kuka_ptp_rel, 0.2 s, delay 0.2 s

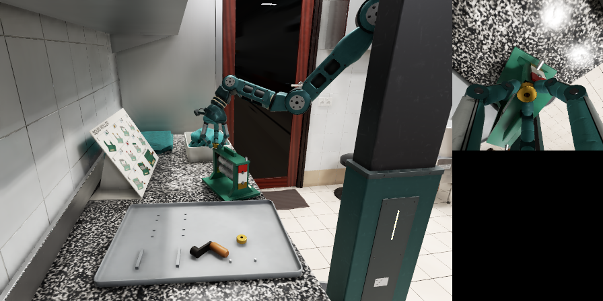R joints -61 31 76 29 -80 134, 279 476 1007, 0 0 -100, 33 -94 0, 23, tips 0 -21 152, 17 10 150, -18 10 151. Torso joints 832. Base. Camera -788 594 1358, 93 -14 -33, -15 -99 1

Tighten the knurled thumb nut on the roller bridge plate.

PTP_REL {A1 -1.04, A2 -0.70, A3 1.04, A4 -4.93, A5 1.60, A6 7.00}
GRIP(8.1)
